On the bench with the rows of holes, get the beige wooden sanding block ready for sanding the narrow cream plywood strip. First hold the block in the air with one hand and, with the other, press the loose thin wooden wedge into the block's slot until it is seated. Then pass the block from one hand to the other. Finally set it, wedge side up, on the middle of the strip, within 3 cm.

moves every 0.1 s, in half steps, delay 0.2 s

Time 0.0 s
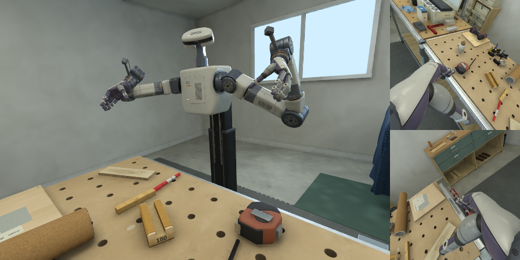C514 R404515472516557420402521496096t515488623i521606624m504606625r487607622l472604602e382510580 L554510411427566486464480591096t515512623i521394624m504394625r487393622l472396602e612545469

hold
B500502505
B500507519
B500513537
B500519553
B501522563
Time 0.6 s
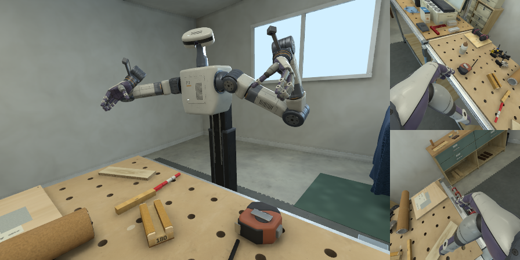C514 R407515468519557420403521492096t515488623i521606624m504606625r487607622l472604602e383510576 L559510412427567484461480590096t515512623i521394624m504394625r487393622l472396602e614545471

B503524566
B504522563
B503519553
B502513539
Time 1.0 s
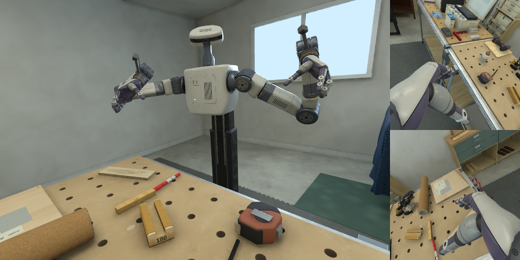C514 R432515442533557425405521475096t515488623i521606624m504606625r487607622l472604602e387510547 L592511414431566471446480582096t515512623i521394624m504394625r487393622l472396602e633545482

B502506520
hold
hold
hold
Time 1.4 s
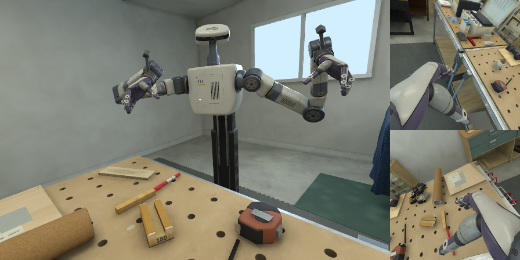C514 R447514430539557428408521466096t515488623i521606624m504606625r487607622l472604602e393509526 L609511417434566465439479576096t515512623i521394624m504394625r487393622l472396602e645545491

hold
hold
hold
hold
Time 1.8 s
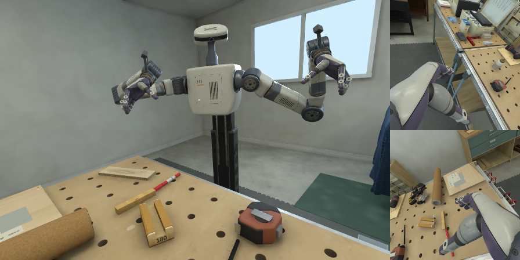C514 R446515431540557428408521466096t515488623i521606624m504606625r487607622l472604602e393510527 L607510417434566465439480576096t515512623i521394624m504394625r487393622l472396602e645545491

hold
hold
hold
hold
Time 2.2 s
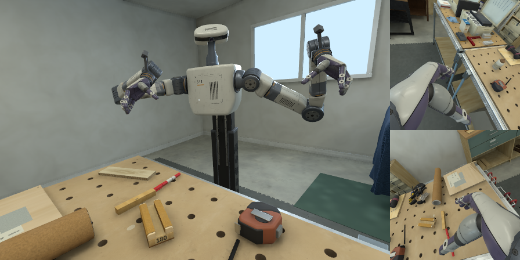C514 R446515431540557428408521466096t515488623i521606624m504606625r487607622l472604602e393510527 L607510417434566465439480576096t515512623i521394624m504394625r487393622l472396602e645545491

hold
Ri501500500r500487501l500497502
Ri502500500m501500500r500460494l502476507
Rm502500500r502439468l506444494
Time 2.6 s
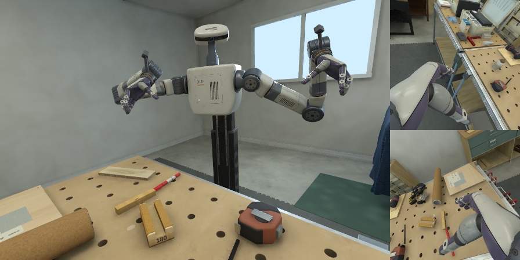C514 R446515431540557428408521466096t515488623i521606624m504606625r487606622l472604602e393510527 L608510417434566465439480576096t515512623i521394624m504394625r487393622l472396602e645545491

Ri502500500m502500500r503449451l507439465
Rr502475453l504461454
Rr501495474l502490464
Rl500501488
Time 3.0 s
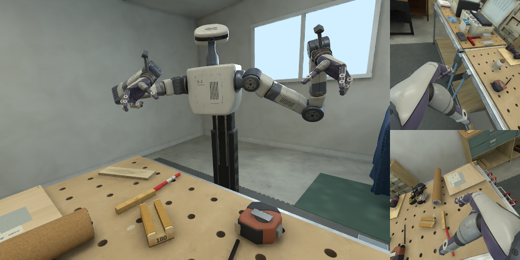C514 R446515431540557428408521466096t515488623i523605624m506606625r490541583l478541585e393510527 L608510417434566465439480576096t515512623i521394624m504394625r487393622l472396602e645545491

Rl501500497
Rr500500499l501500498 Lm500503500
Li498500500m500520498r500513502l500503502
Li496500500m500547483r501546492l502524507
Li495500500m502556459r502561468l506556494
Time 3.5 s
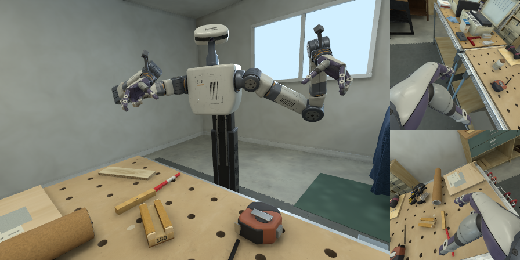C514 R446515431540557428408521466096t515488623i524605624m506606625r490540567l479538561e393510527 L608510417434566465439480576096t515512623i521394624m504396625r487393622l472396602e645545491

Rl500501499 Lm502540454r502550450l507561465
Li498500500m502516467r501520456l504539454
Lr501504475l501510464
Lm500500496l500499488
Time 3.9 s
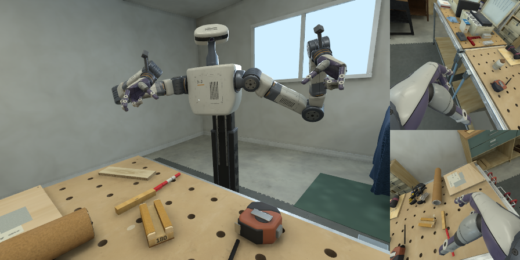C514 R446515431540557428408521466096t515488623i524605624m506606625r490540566l479539560e393510527 L608510417434566465439480576072t515512623i516395624m506454588r489456592l477451597e645545491

Rt500502501i500497501m500498500 Lr501501496l501500497
R503510484500500502500t500512501i500487501m500488500 Ll501500498
R510522459500498504500t500511501
R516538429498498506500t500506501i500496500m500490500
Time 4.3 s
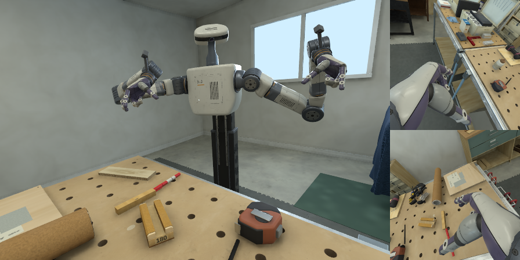C514 R446515431540557428408521466096t515489623i524604625m506605625r490540566l479539560e393510527 L608510417434566465439480576072t515512623i516395624m506456575r490460567l479462562e645545491

R521550407498498508500t500504500i500498500 Ll500499499
R524556397499498510500t500507501i500497500m500497500r500500499
R524556393499496512500t500499500i500500499m500499500r500501500
R524558393499496512500t500507500i500497500m500495499r500500499
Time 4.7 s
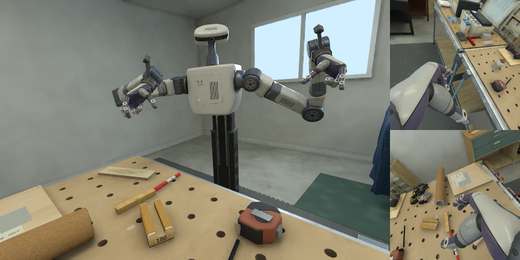C514 R449522417538559428408517465079t515499625i524594626m506593625r490540566l479539560e397513518 L608510417434566465439480576072t515512623i516395624m506456575r490460566l479461560e645545490

R524558393499496512500t500498499i500501500m501500500r500500501
R526560390497498510500t500507500i500495501m500496500r500500499
R524558391497498510500t500497500i500501500m500502501r500500501
R524560393497498510500t500498500m500502500r500501500
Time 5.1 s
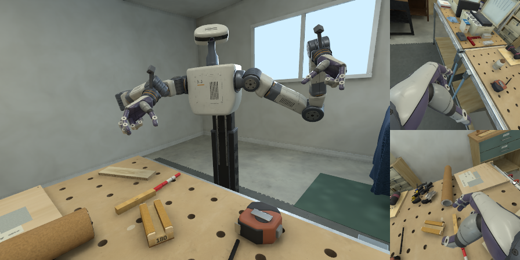C514 R453533396535561429408510462073t515503625i524592625m506591625r490540566l479539559e407517504 L608510417434567465439480576072t515512623i516395624m506456575r490460566l479461560e645545490

R524560395499496512500r500500501e577510436
R525570402499498510500e577496440
R523582415498498508500e577490444
R520586433e572504456
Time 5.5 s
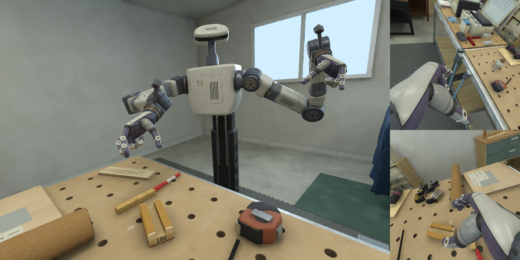C514 R458545375533563429408503460076t515502625i524592625m506592625r490540566l479539559e420520492 L608510417434567465439480576072t515512623i516395624m506456575r490460566l479461560e645545490

R515582451r500500499e562514469
R512572469e551514477
R509556479e539510484
R505534488
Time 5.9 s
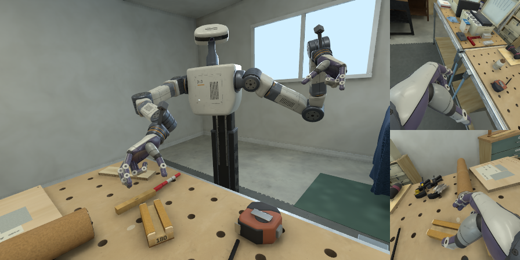C514 R462561363532563429409500459076t515501625i524592625m506592625r490540566l479539559e434520483 L608511417434567465439480576072t515512623i516395624m506456575r490460566l479461560e645545491

hold
R500504500
hold
hold
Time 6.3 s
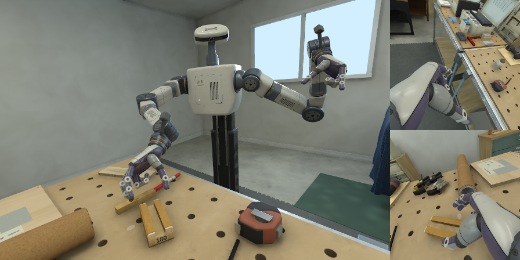C514 R463567361532563429409500459076t515501625i524592625m506592625r490540566l479539559e440522480 L608510417434566465439480576072t515512623i516395624m506456575r490460566l479461560e645545490

R502520494
R503540486
R507556484
R505556484t500504500i500495500m500495500
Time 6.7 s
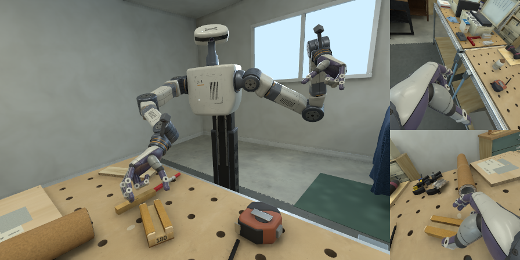C514 R463569361532563429409500459076t515501625i524592625m506592625r490540566l479539559e440522480 L608510417434566465439480576072t515512623i516395624m506456575r490460566l479461560e645545490

R505548490
R504536494t500504500i500495500m500495500
R502520498t500504500i500496500m500495500
Rt500504500
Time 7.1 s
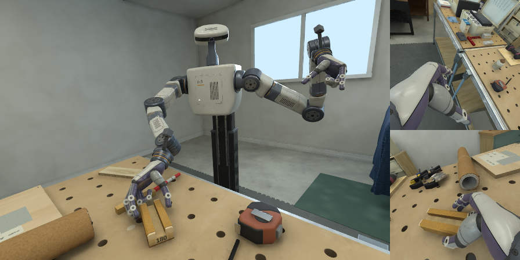C514 R464579358532563429409500459069t515505625i524588625m506588625r490540566l479539559e449528479 L608510417434566465439480576072t515512623i516395624m506456575r490460566l479461560e645545490

Rm500498500
Rt500514499i499493500m500493499r500500498l500500498
Rt500504500i500495500m500495500r500500501l500499500
Rt500504500i500495500m500495500r500500501l500500501
